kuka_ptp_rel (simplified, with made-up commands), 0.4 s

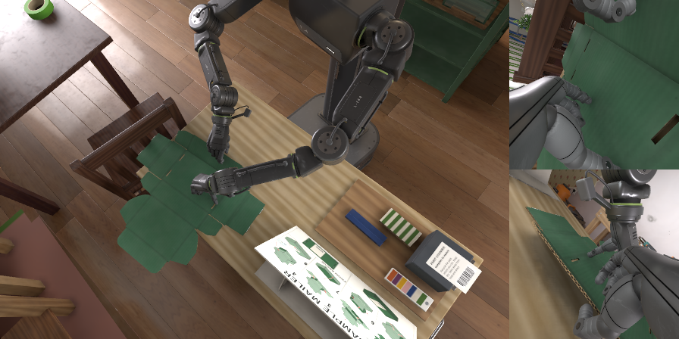R joints 60 30 -82 100 24 -42 49, 555 22 32, 26 20 -94, 75 58 33, 18, tips 15 18 92, 14 61 92, 5 36 63, -8 34 56, -18 33 50. L joints 72 20 -84 52 99 -40 -65, 679 70 10, 35 5 -94, -20 98 -3, 60, tips 11 10 102, 13 -88 104, 5 -37 62, -8 -33 56, -18 -33 50. Torso joints 671. Base. Camera 695 531 1071, -17 -36 -92, -77 63 -11

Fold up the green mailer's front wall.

R: PTP_REL {A1 1.92, A2 4.43, A3 -3.14, A4 -3.26, A5 7.90, A6 8.39, A7 -7.81}
L: PTP_REL {A1 0.01, A2 0.12, A3 -0.04, A4 0.22, A5 -0.06, A6 0.06, A7 0.13}
L: GRIP(44.8)
